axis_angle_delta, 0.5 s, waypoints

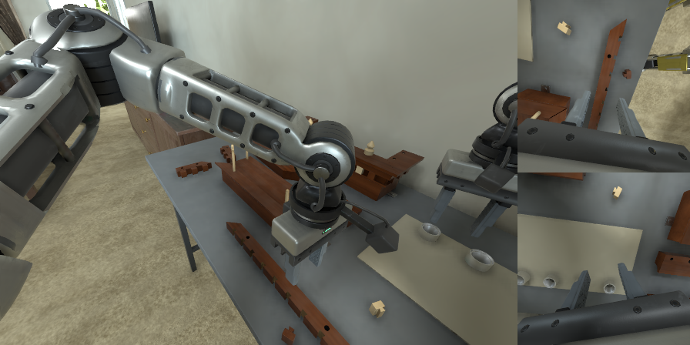R 519 -170 962, 0 0 -100, 17 99 0, 48. L 353 57 922, 0 0 -100, -87 50 0, 44. Base. Head 24 33. Camera 121 36 1247, 77 34 -54, 41 -91 0

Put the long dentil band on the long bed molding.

right position: 0.0 0.0 0.0; rotation: 0.59 -0.26 -0.76 0.1
left position: 2.6 4.5 -7.3
base: 0.0 0.0 0.0
